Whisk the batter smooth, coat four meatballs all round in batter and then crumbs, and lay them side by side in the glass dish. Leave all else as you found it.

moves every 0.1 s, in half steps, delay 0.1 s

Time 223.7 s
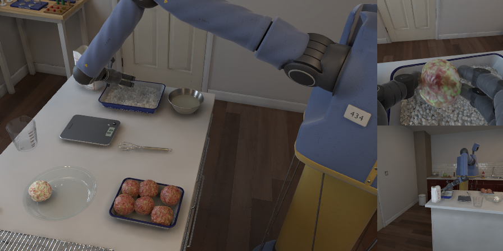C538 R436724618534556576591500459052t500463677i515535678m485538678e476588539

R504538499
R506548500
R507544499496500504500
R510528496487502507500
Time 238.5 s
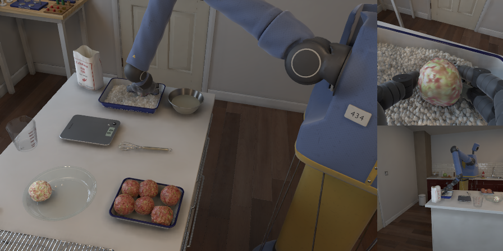C538 R460737617492567574599500511053t500460676i515535678m485537678e499576573

R503494497479496498500
R506490497461494496500e553438527
R507490496444492492500e575426540
R507488496434490491500e582438547
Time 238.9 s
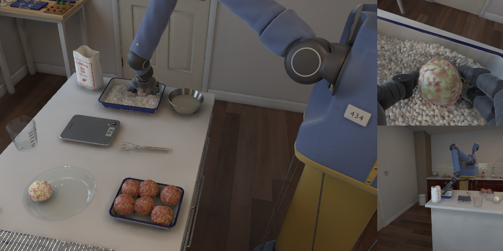C538 R461737616493584554599499514053t500460676i515535678m485536678e509563578

R506490495430488489500
R504492496428488487500
R504494496427488486500
R504496496428490485500
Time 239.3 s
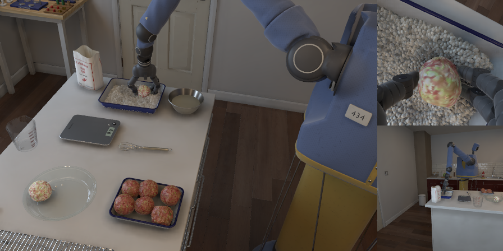C538 R462737614499600507597499523052t500461676i515534678m485536678e523557588

R506496495433490483500
R504498493440490485500
R504498493448490485500
R504498493454492486500
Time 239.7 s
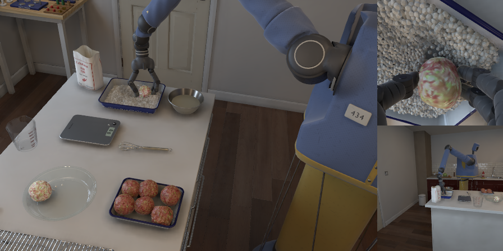C538 R463736612511593464596500529052t500461676i515534678m485536678e526570597

R503500492459494486500
R502500493465494489500
R502502493468494489500
R502502493471496489500
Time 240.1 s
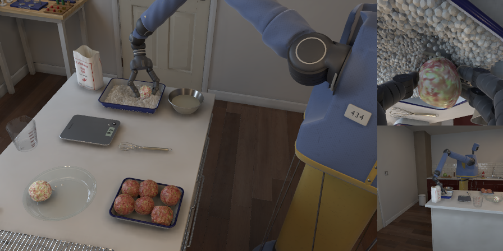C538 R463736611521578442594500534052t500461676i515534678m485536678e525586602

R502500493474496489500
R503498494479496492500
R502498493487498495500
R503498494
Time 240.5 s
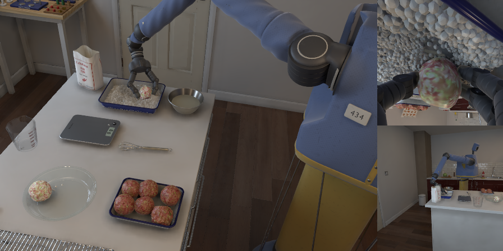C538 R463737610527567431593500536052t500461676i515534678m485536678e524598604

hold
hold
hold
hold
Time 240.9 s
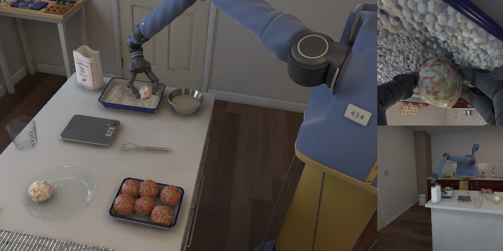C538 R464737610527567431593500536052t500461676i515534678m485536678e524598604

R500498494
hold
hold
hold
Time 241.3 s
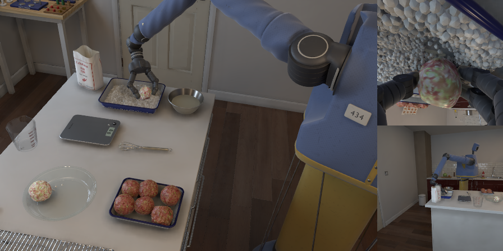C538 R463737609527567431593500536052t500461676i515534678m485536678e524598604

hold
hold
hold
hold
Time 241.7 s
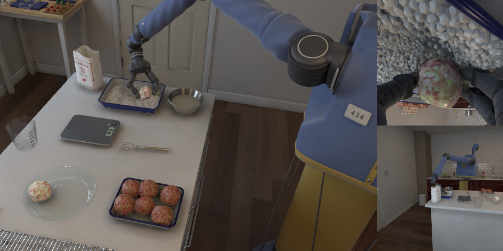C538 R463737609527567431593500536052t500461676i515534678m485536678e524598604

Rt500502500i500499500m500499499
R502494496t500492501i500510501m500509500
Rt500481501i500522501m500520500
R503492497t500479500i500524500m500522500
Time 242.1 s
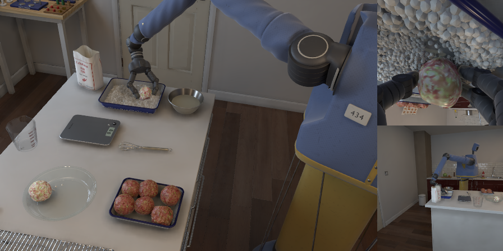C538 R463736609527567431593500536066t500454677i515542679m485544679e524598604

R501492499i500518499
R501490499501502501500
R502488496513508505500
R504484496527516508500
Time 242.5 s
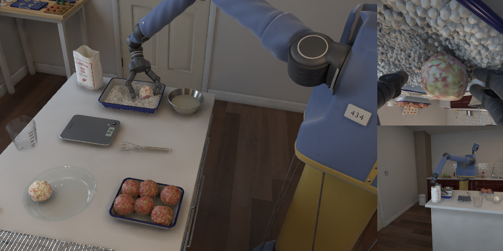C538 R463735609524570432594500534098t500439677i515560678m485560678e525594604

R507480493538522511500
R506478492543526511500e537412496
R503478492545526510500e534420493
R502478493548528507500
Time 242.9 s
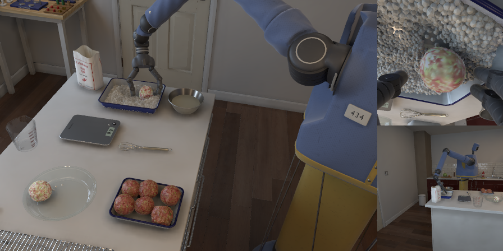C538 R464732609508588454599500517099t500439677i515560678m485560678e535572603

R500476492556532505500
R500476489564536504500
R501478486567538498500
R499484487568538491500
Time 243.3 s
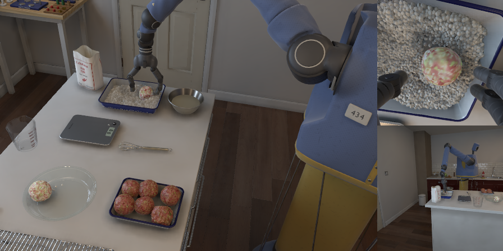C538 R464728608500600495600500491099t500439677i515560678m485560678e535554594

R496492487567538487500
R496498487564538484500
R498502489562536478500e371574429
R497506491559534475500
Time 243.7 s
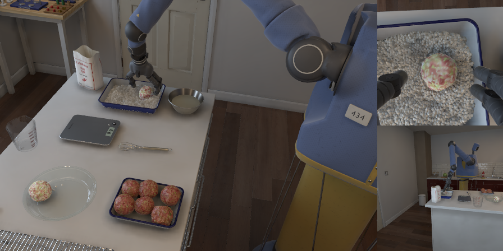C538 R463726608515591539593500464099t500439677i515560678m485560678e514557579

R499506493552532474500
R500506494549532473500
R502504496540526476500
R506504497526516484500
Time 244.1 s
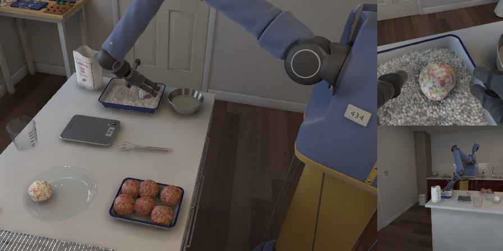C538 R463727607540569561583500445099t500439677i515560678m485560678e494580568

R507502499513510491500
R507498502509506495500
R503498500506504495500e477538481
R503500500506504495500e473536474
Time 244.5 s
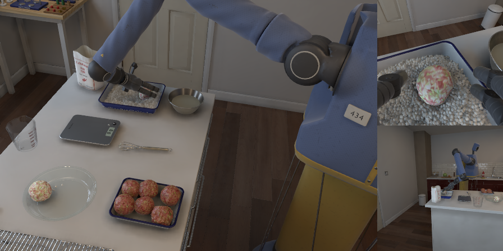C538 R463727607546562563581500441099t500439677i515560678m485560678e490587566

R501500499507506496500e471534469
R501500499507506496500e473530468
R503498500506504495500e473530468
R504500502504502496500e480530478
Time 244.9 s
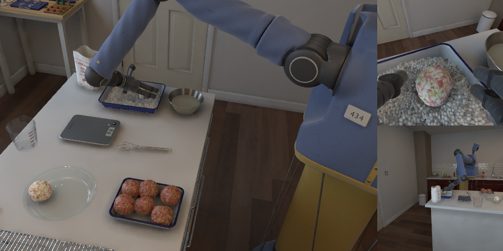C538 R463727607551557564578500438099t500439677i515560678m485560678e485590559

Re489524491
hold
hold
hold
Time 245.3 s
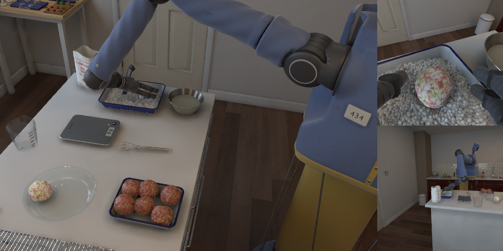C538 R463727607552556565578500437099t500439677i515560678m485560678e484590557

R503496500
hold
R504496502
hold
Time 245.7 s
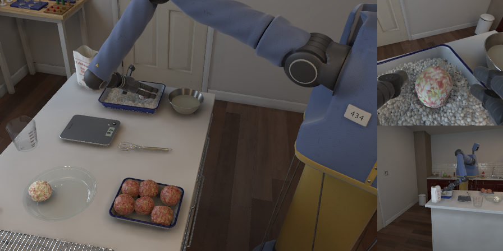C538 R463727607552556565578500438099t500439677i515560678m485560678e484590557

hold
R503496500
hold
hold
